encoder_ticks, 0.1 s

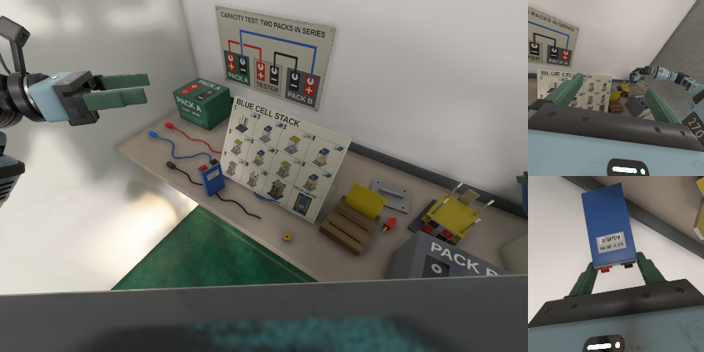R joints 100 90 -111 91 38 -46 30, 437 -728 213, 53 -55 -64, 18 81 -55, 69. L joints 43 46 -10 113 -66 58 -23, 456 191 455, 32 -94 -7, -92 -33 23, 110. Torso joints 513. Base. Camera 96 -3 635, 66 -2 -76, -4 -100 0
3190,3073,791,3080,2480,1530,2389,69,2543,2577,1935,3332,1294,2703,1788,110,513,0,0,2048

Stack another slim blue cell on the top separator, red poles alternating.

3195,3079,806,3112,2494,1489,2270,60,2541,2577,1937,3331,1295,2704,1787,110,513,0,0,2048
